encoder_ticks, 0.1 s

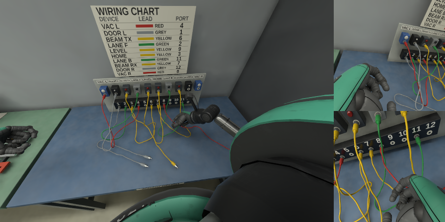R joints -25 39 9 129 44 -60 79, 385 -235 123, 21 75 -63, 71 -56 -43, 11, tips 18 28 106, 18 66 108, 6 43 74, -10 41 66, -22 39 60. L joints 28 67 -29 87 121 -59 -3, 481 289 224, -22 -73 -65, -97 24 5, 11, tips 18 -28 106, 17 -65 108, 6 -43 74, -10 -40 66, -21 -39 60. Torso joints 385. Base. Head -28 45. Camera 79 -38 595, 61 -33 -72, -47 -88 1
1763,2487,2155,3516,2550,1364,2952,11,18,28,106,18,66,108,6,43,74,-10,41,66,-22,39,60,2371,2816,1714,3042,3423,1381,2019,11,18,-28,106,17,-65,108,6,-43,74,-10,-40,66,-21,-39,60,385,0,0,2048,1731,2559

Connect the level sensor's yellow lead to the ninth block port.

1752,2546,2170,3471,2728,1429,2763,11,17,29,106,18,65,108,6,43,74,-10,41,66,-21,39,59,2371,2816,1713,3042,3422,1381,2019,12,18,-27,107,17,-65,108,6,-43,74,-10,-40,65,-21,-39,60,385,0,0,2048,1732,2559
